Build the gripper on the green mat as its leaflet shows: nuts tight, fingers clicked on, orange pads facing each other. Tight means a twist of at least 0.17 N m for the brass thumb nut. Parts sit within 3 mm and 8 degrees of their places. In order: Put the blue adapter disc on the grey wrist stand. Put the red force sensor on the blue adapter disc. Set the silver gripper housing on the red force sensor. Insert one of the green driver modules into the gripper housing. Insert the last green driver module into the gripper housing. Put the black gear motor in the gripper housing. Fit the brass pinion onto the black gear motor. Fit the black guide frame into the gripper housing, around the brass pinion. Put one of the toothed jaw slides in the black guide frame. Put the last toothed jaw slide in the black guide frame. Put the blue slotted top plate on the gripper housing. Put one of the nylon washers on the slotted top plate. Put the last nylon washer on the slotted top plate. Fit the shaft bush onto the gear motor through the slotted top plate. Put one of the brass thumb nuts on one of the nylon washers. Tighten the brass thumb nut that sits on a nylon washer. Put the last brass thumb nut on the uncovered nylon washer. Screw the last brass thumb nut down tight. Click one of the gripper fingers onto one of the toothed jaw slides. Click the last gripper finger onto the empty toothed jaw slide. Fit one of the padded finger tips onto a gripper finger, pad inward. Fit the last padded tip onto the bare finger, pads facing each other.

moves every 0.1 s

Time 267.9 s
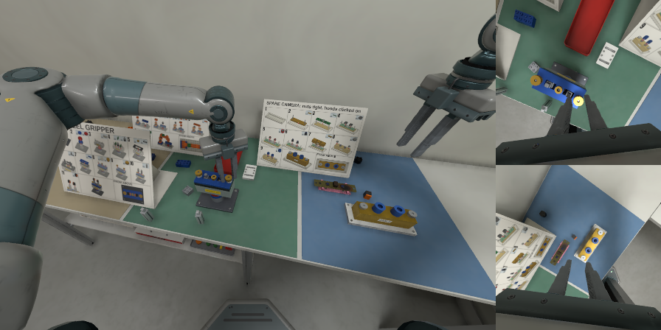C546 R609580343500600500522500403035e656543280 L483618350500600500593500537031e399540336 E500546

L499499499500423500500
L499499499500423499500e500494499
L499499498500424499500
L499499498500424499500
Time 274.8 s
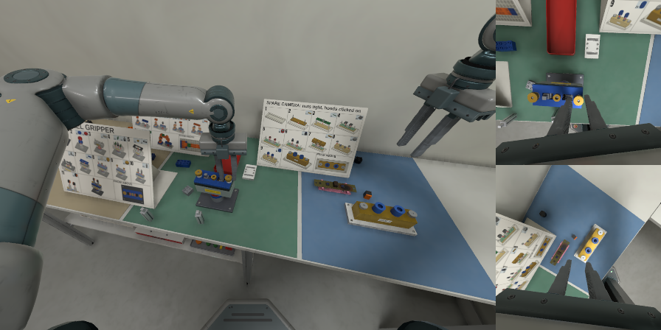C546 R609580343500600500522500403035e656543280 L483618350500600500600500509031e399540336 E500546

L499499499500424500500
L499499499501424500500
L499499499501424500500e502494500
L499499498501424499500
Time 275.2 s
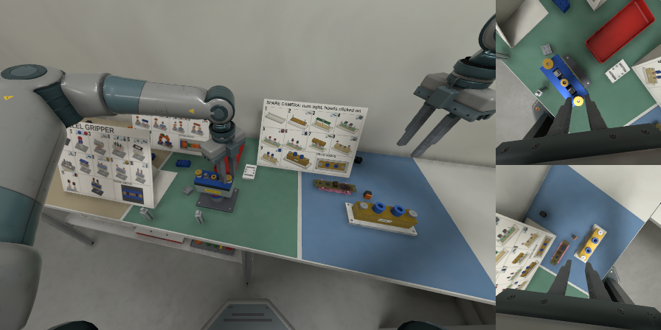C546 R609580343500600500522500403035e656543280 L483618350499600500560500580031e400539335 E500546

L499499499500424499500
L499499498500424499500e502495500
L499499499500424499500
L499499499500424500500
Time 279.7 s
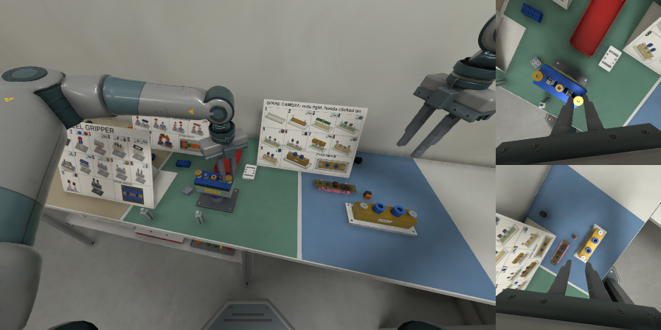C546 R609580343500600500522500403035e656543279 L483618350500600500588500547024e399540335 E500546

L499499499500577500500e501506501
L499499499500577500500
L499500499500577500500
L499500499500577500500e502504501
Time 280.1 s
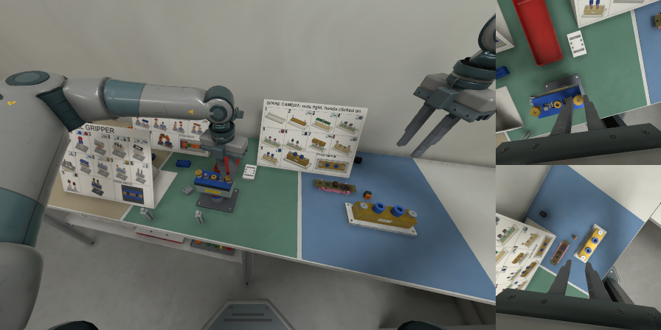C546 R609580343500600500522500403035e656543280 L483618350500600500594500465024e399542336 E500546

L499500499501572500500
L499499499501551500500
L499499499501528500500
hold
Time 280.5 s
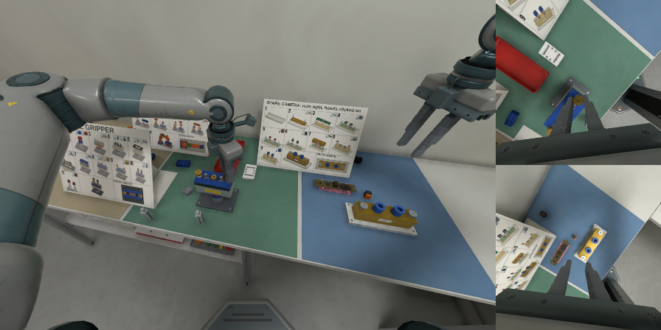C546 R609580343500600500522500403035e656543280 L483618350500600500554500416024e399542336 E500546

L499499499500504500500
hold
hold
L499499499500500500515
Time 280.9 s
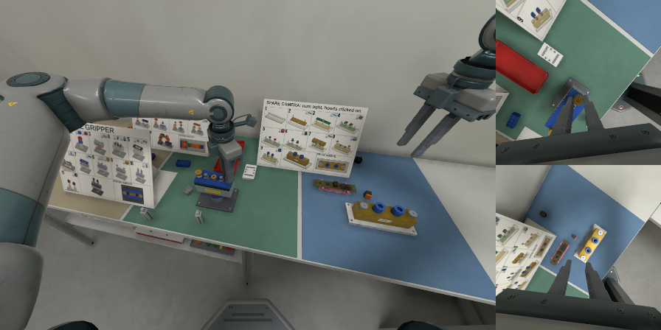C546 R609580343500600500522500403035e656543280 L483618350500600500553500415025e399542336 E500546

L499499499500500500510
hold
hold
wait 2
L499499499500500500466
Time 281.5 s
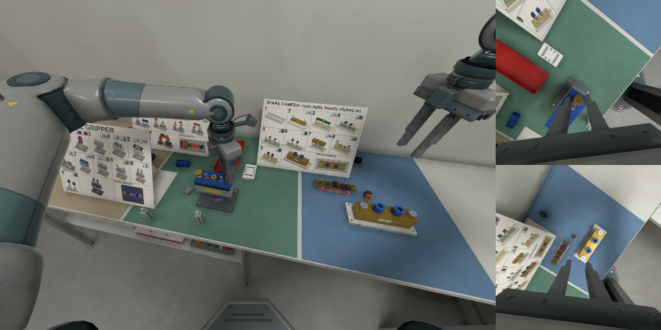C546 R609580343500600500522500403035e656543280 L483618350500600500553500415034e399542336 E500546

hold
hold
hold
L499499499500502500500
L499499499500507500500
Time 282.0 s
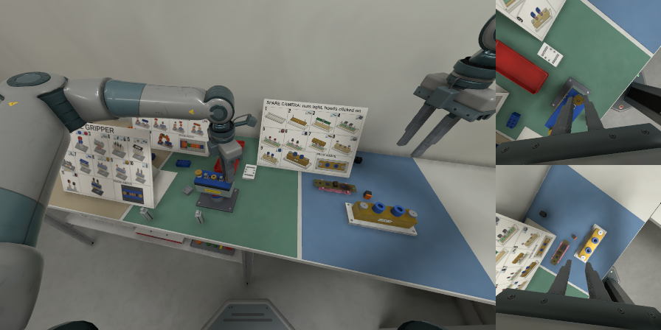C546 R609580343500600500522500403035e656543280 L483618350500600500552500415024e399542336 E500546

L499499499500512500500
L499499499500511500500
hold
hold
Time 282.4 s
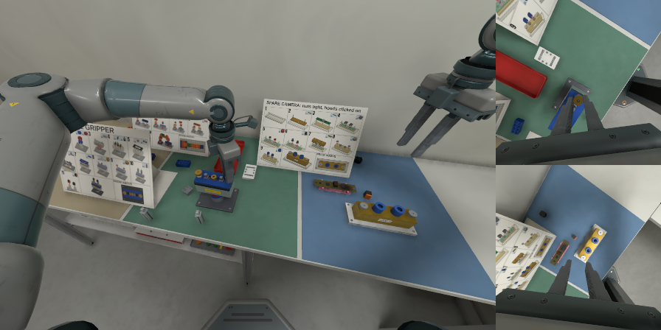C546 R609580343500600500522500403035e656543280 L483618350500600500543500410024e399542336 E500546

hold
hold
L499499499500501500514
L499499499500501500510
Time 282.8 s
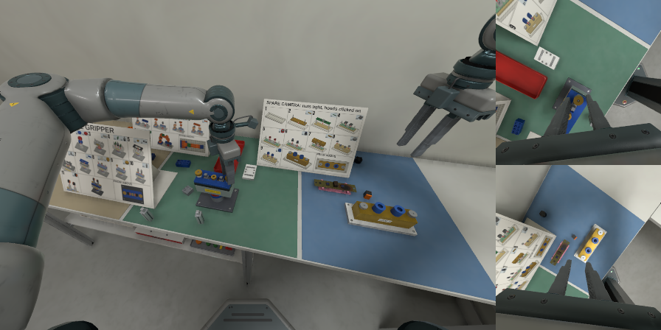C546 R609580343500600500522500403035e656543280 L483618350500600500543500410038e399542336 E500546

hold
hold
hold
hold
hold
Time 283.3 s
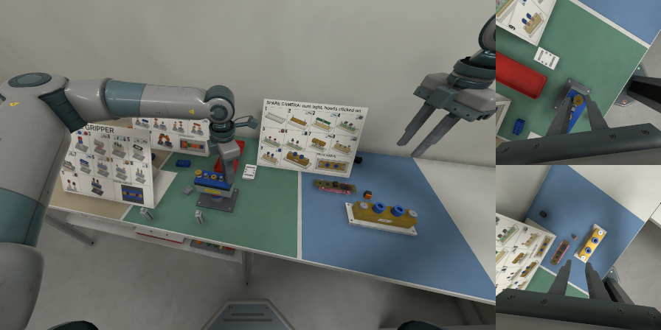C546 R609580343500600500522500403035e656543280 L483617350500600500542500409034e399542336 E500546

hold
hold
L496486498
L489475496501498500504
L469472491501490500500
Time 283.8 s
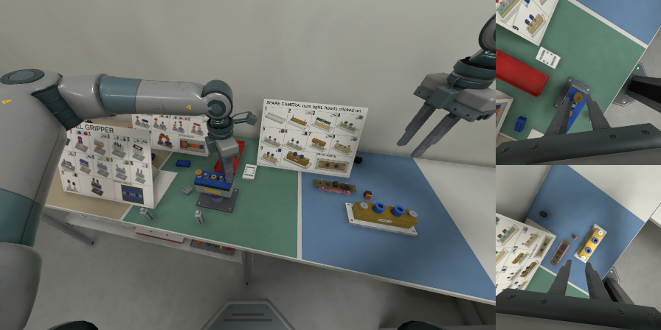C546 R609580343500600500522500403035e656543280 L482614350500600500542500409038e398541335 E500546

L447480484500481500500e450488474
L429492479500475499500e435495463
L420501477500472499500
L418510477500472500500
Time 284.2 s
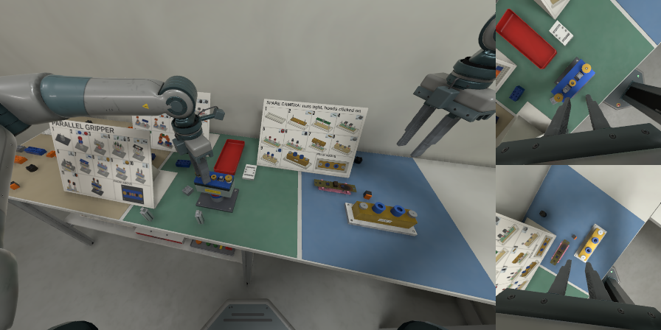C546 R609579343500600500522500403035e656543280 L460611344501600501565500424038e380538325 E500546

L418516477499472500500
L420523477499472500500e437519442
L421528477499472500500e441520438
L424530478499474501500e449519439
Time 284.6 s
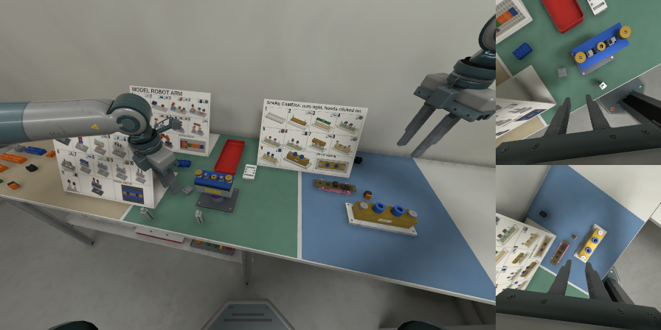C546 R609580344500600500522500403035e657543280 L435618337501600500585500448038e358543306 E500546

L429530479500475501500e455520439
L438527482500478501500e464516445
L447523484500482500500
L459517488500486500500
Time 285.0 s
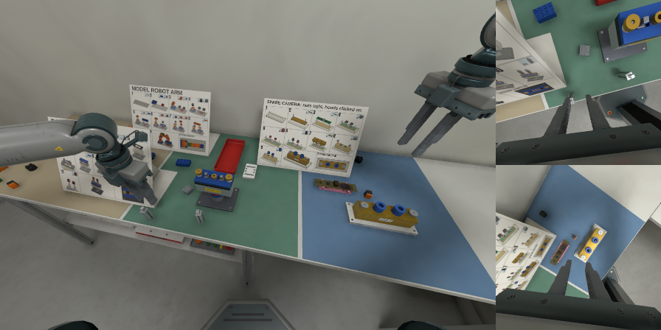C546 R609578344500600500522500403035e657543280 L415625332501600501595500469038e345548288 E500546

L470512491500489500500
L481507494
L490504496
L496501498
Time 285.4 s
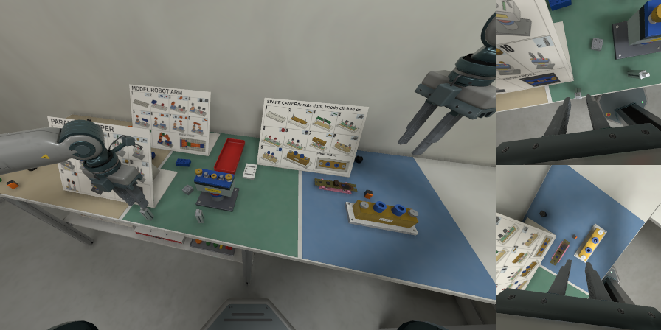C546 R609578344500600500522500403035e657543280 L409628331501600500597499477038e341550280 E500546

hold
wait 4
L501499499
hold
hold
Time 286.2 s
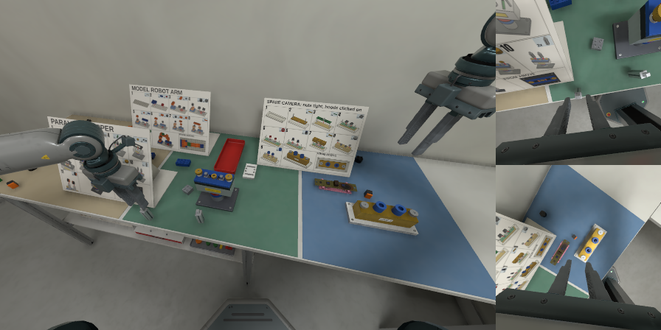C546 R609578344500600500522500403035e656543280 L409628331500600500597500477038e341550280 E500546

hold
L500511500500502500500
L500524500500505500500
L500536500
L500540500
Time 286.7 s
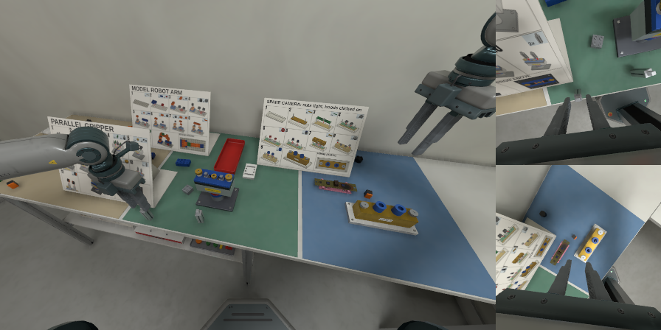C546 R609578344500600500522500403035e656543280 L409634331500600500596500473038e341552281 E500546

L500536499
L500529499
L500518499
hold
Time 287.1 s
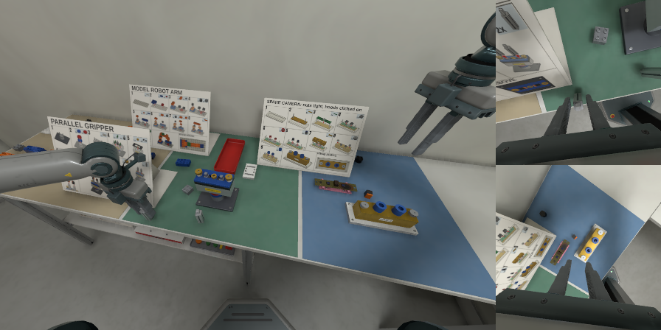C546 R609578344500600500522500403035e656543280 L409644331500600500596500472038e342556282 E500546

hold
hold
hold
L500499499500500500462
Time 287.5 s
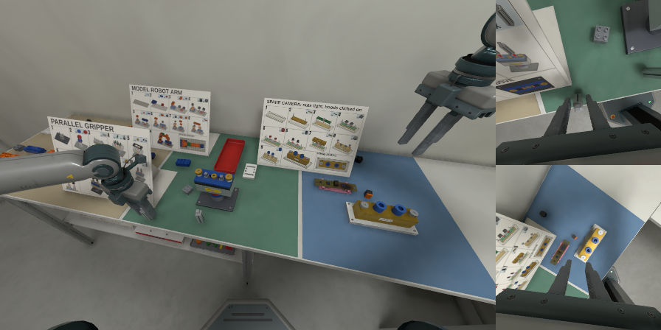C546 R609578344500600500522500403035e656543280 L409645331500600500596500473038e342556282 E500546

hold
hold
hold
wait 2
L500483499
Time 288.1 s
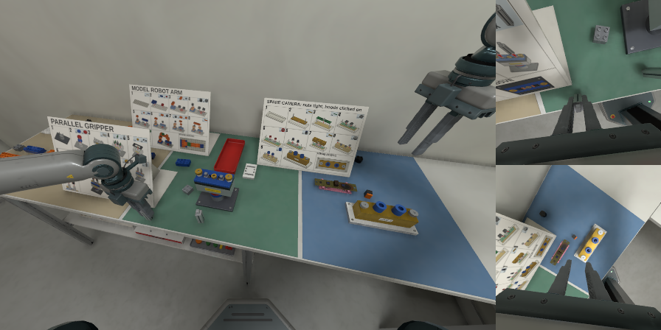C546 R609578344500600500522500403035e656543280 L409645331500600500596500473019e342556282 E500546

L501465499
Re499500502 L503441500e499477498
L508426502e503470504
L523424510
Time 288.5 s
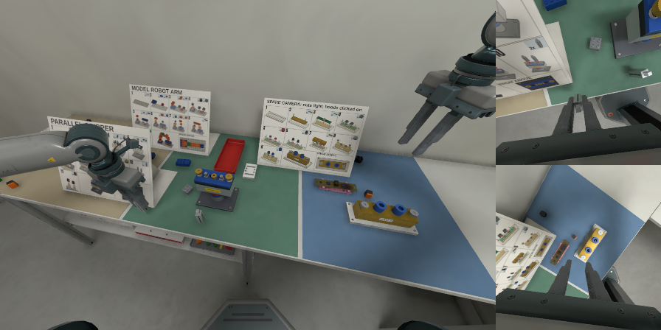C546 R609578344500600500522500403035e657542280 L410627332501600501596500473019e342550281 E500546

L541431519499499500500
L558443528
L570454534499498501500
L576463536500498500500
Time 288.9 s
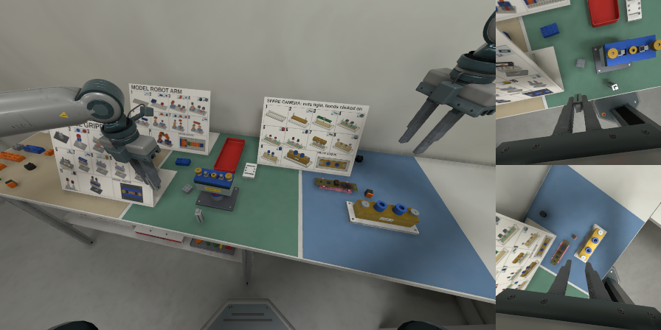C546 R609577344500600500522500403035e656542281 L428608341500600500597500474019e351540297 E500546

L578469536501498500500e563474569
L577474536501498499500e565477562
L573480534501498499500e564480554
L562492529
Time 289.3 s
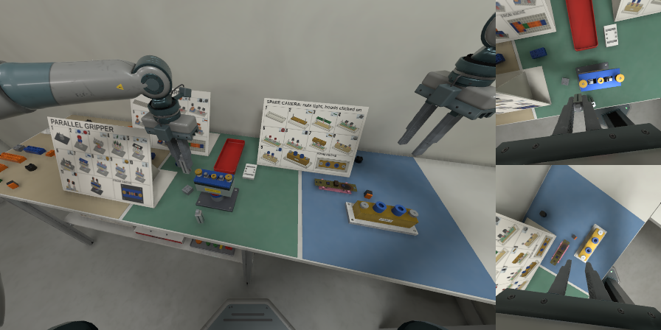C546 R609578344500600500522500403035e656543280 L452602352500600500597500476019e371533318 E500546

L549503523
L531513514
L516516507
L505513502
